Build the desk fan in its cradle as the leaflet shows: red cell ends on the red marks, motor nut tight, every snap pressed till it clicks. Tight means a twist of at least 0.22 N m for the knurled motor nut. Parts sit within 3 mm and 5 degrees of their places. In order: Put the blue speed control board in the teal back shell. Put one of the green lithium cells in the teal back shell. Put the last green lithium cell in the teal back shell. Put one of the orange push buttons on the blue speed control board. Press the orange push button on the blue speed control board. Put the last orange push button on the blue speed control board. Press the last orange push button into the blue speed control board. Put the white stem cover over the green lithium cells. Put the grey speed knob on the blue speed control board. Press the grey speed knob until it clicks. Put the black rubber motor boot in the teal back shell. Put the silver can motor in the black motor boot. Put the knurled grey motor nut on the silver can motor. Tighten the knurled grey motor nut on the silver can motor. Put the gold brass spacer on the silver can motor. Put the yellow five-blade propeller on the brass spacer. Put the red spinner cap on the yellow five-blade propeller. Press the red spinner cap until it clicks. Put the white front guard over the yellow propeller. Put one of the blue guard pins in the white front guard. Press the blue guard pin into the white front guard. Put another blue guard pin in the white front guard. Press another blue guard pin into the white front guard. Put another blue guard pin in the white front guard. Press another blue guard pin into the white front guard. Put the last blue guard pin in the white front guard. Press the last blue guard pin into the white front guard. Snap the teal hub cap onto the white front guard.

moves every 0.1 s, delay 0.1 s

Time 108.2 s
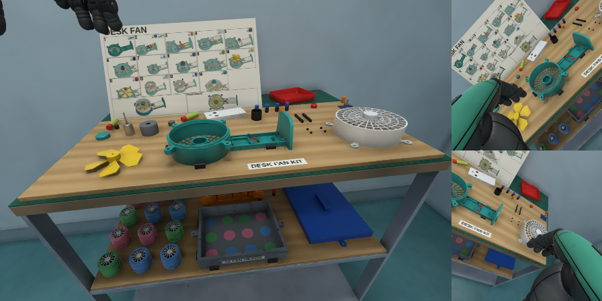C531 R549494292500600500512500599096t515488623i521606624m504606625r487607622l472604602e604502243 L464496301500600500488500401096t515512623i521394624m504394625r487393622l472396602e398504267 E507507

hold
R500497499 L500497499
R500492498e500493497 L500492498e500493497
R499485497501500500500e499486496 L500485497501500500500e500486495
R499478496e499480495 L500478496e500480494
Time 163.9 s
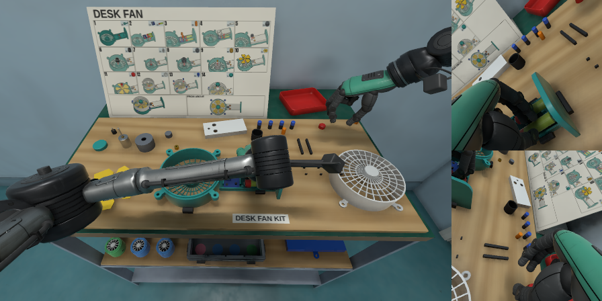C549 R576589357500600500411500545024t515527625i524566626m506566625r490540566l478539560e609559269 L517605321500600499500499400009t515465624i524443625m506440625r490460566l479461559e433573289 E500540

Lt500497499i500502499m500502499
Lt501488496i499506497m500505497r500500498l500500498
L500501499t500498500i500501500m500501500r500500499l500501500
L500503499t501493498i499503500m500504499r500500498l500500499
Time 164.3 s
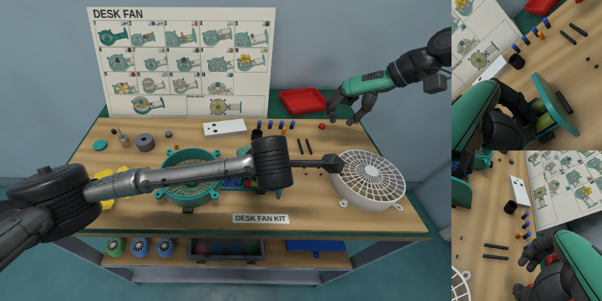C549 R576589357500600500411500545024t515527625i524566626m506566625r490540566l478539560e609559269 L517606321500600499500499400000t516458622i523447624m506444624r490460565l479461558e433573289 E500540

L500506500t501493498i499504499m500504499r500500497l500500498
L500509500t499505502i500498501m500500501r500500501l500500501
L499512500i501497501
L498515500t500507502i501496501m500499502
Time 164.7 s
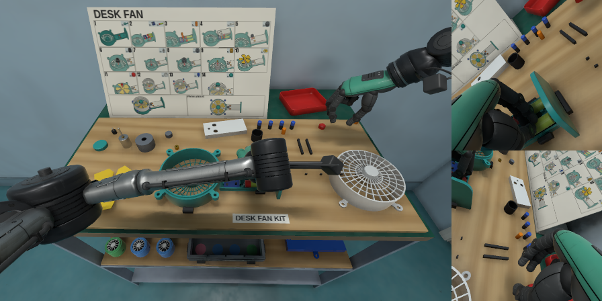C549 R576589357500600500411500545024t515527625i524566626m506566625r490540566l478539560e609559269 L518608322501600500500500400000t515460624i523445625m506444625r490460565l478461559e433574288 E500540

L498513500500500501500m500499501
Lt500505501i500498500
Lt500506502
Lm500501500
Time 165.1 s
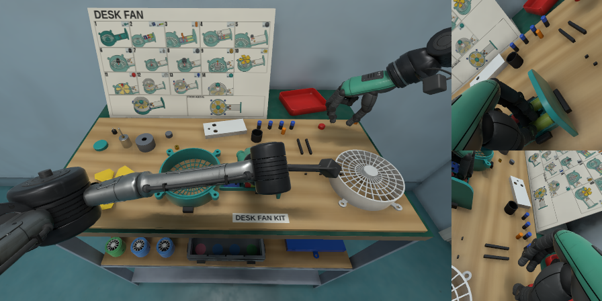C549 R576589357500600500411500545024t515527625i524566626m506566625r490540566l478539560e609559269 L518608322501600501500501400003t515461624i524442626m506443626r490460566l478461560e433574288 E500540

hold
R499500502500499500500 L497509500t500507502i500501500
R494502505500497500500 L496497501m500501499e497495503
R485505508500494500500 L492484503t500511502i500498500m500498499
R472508513500489500500 L479474509500501500500t499516501i500492500m500491499
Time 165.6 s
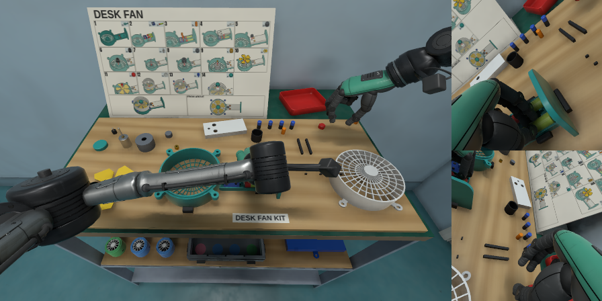C549 R574590357500600500410500543024t515527625i524566626m506566625r490540566l478539560e606559271 L517607322500600500500500400008t515466625i524443626m506443625r490460566l478461560e432573289 E500540

R462510517500484499500 L464471514500502500500t500512499i500487500m500486500
R455512520500481499500 L452476519500502500500t500506499
R453514521500481500500 L447482521500502500500e452486490
R456516520500482500500 L445488522500502500500e451486485
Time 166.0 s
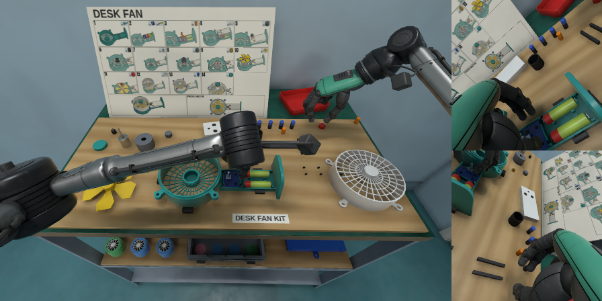C549 R559594364501600499402501522024t515527625i524566626m506566625r490540566l478539560e592560284 L502597328500600500498500400033t515478625i524430626m506430625r490460566l478461560e416568287 E500540

R462516517500484500500 L446490523500502500500e453486482
R474515512501489500500 L446491523500502500500e456486478
R486513506501494499500 L445492522500503500500
R496508502 L445493522500503500500
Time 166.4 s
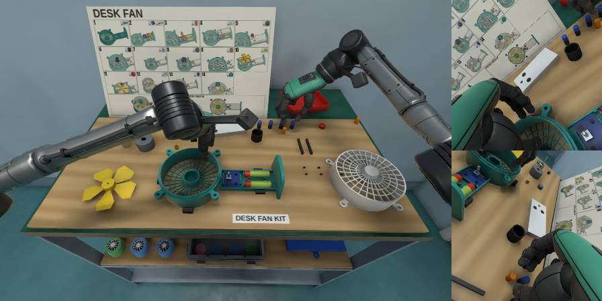C549 R546601371501600499400501502024t515527625i524566626m506566625r490540566l478539560e578557292 L480593337500600500494500400034t515478625i524429626m506429625r490460566l478461560e398562278 E500540

L445494522500502500500
L445494522500502500500
L445495523500502500500
L444495523500502500500
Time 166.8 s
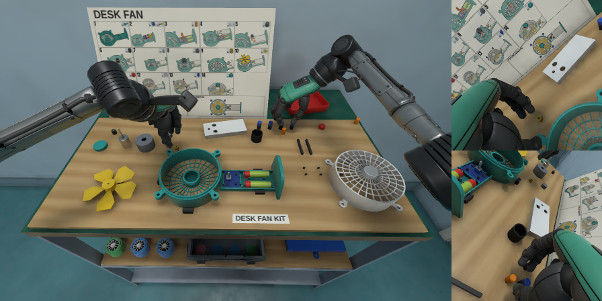C549 R545602371501600500400501501024t515527625i524566626m506566625r490540566l478539560e578557293 L454590347500600500490500400034t515478625i524429626m506429625r490460566l478461560e386557269 E500540

L445495522500502500500
L447495521500502500500
L452496519500502500500e490488489
R500500500 L463498515
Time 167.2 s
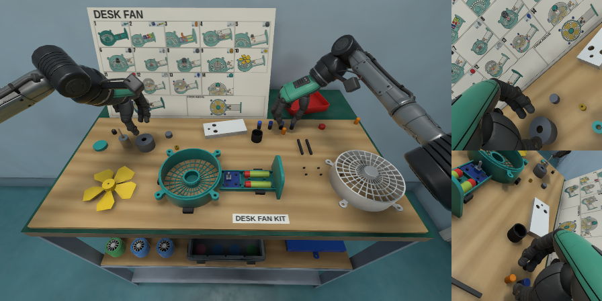C549 R545602371501600500400501501024t515527625i524566626m506566625r490540566l478539560e578557293 L435588355500600500487500401034t515478625i524429626m506429625r490460566l478461560e381552262 E500540

L476499510501501500500
L489501505
hold
hold
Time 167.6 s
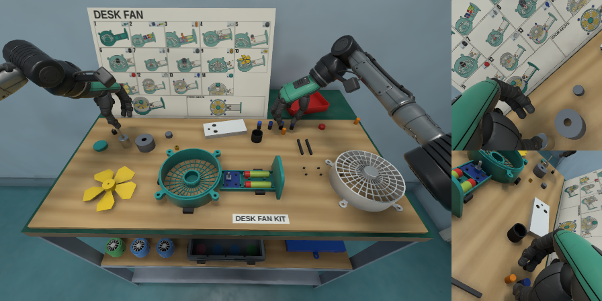C549 R545603371501600500400501502024t515527625i524566626m506566625r490540566l478539560e578557293 L426588358500600500486500401034t515478625i524429626m506429625r490460566l478461560e380551261 E500540

hold
hold
R500506499500500501500
R501512498
R501518498
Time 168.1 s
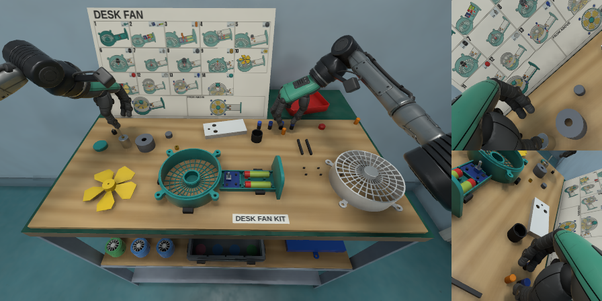C549 R545604371501600500400501502024t515527625i524566626m506566625r490540566l478539560e578558292 L426588358500600500486500401034t515478625i524429626m506429625r490460566l478461560e380551261 E500540

R500518499t500504500i500496500m500498500
R499514499t500506500i500494500m500495500
R500508500t500506500i500494500
R500503500t500506500i500493500m500495500
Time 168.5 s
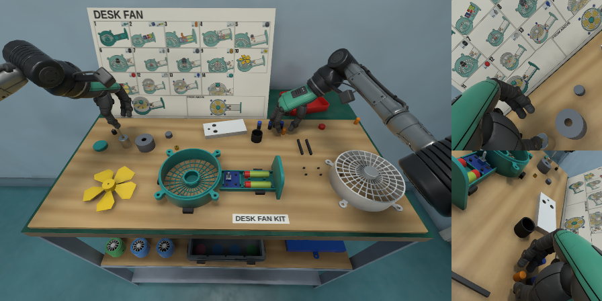C549 R545610370501600500400501501016t515531625i524562626m506563625r490540566l478539560e577560292 L426588358500600500486500401034t515478625i524429626m506429625r490460566l478461560e380551261 E500540

Rt500505500i500493500m500495500
Rt500505500i500493500m500495500
Ri500494500m500495500
Rt500500499i499499499m500495500
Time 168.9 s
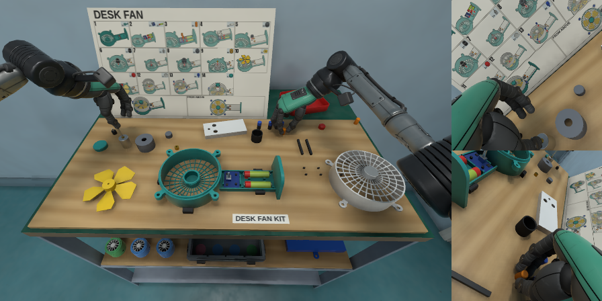C549 R545611371501600500400501501006t515536625i524556627m506557625r490540566l478539560e577560292 L426588358500600500486500401034t515478625i524429626m506429625r490460566l478461560e380551261 E500540

Rt500505498i499495498m500499499
Rt501510497i499494498m500498498r500500498l501500498
R499496498i499495499m500499499r500500497
R497489496500502500500t501508498m500498499r500500497l501500497
